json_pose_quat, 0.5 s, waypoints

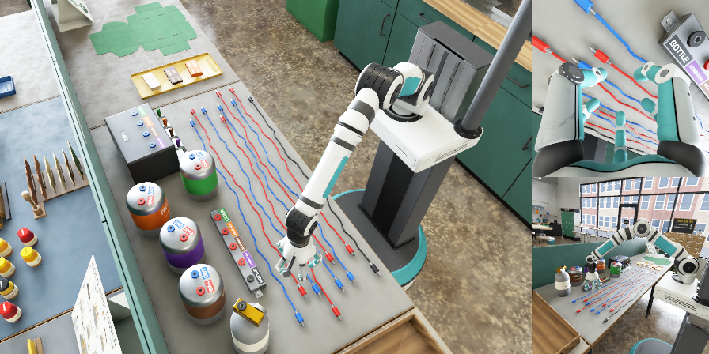R 636 252 100, -1 -1 -100, -26 -97 1, 74, tips 0 -45 147, 43 -14 146, 26 36 146, -26 36 147, -43 -14 146. Base. Camera 1008 745 1285, -30 -56 -78, -88 48 0
{"arm": {"position": [0.636, 0.252, 0.100], "rotation": [0.003, 0.992, -0.129, -0.003], "gripper": 0.074, "thumb": [0.000, -0.045, 0.147], "index": [0.043, -0.014, 0.146], "middle": [0.026, 0.036, 0.146], "ring": [-0.026, 0.036, 0.147], "little": [-0.043, -0.014, 0.146]}, "base": [0.000, 0.000, 0.000]}

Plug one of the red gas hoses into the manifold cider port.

{"arm": {"position": [0.639, 0.259, 0.080], "rotation": [0.000, 0.987, -0.159, -0.002], "index": [0.043, -0.014, 0.147], "middle": [0.026, 0.036, 0.147], "ring": [-0.027, 0.036, 0.147], "little": [-0.043, -0.013, 0.147]}}
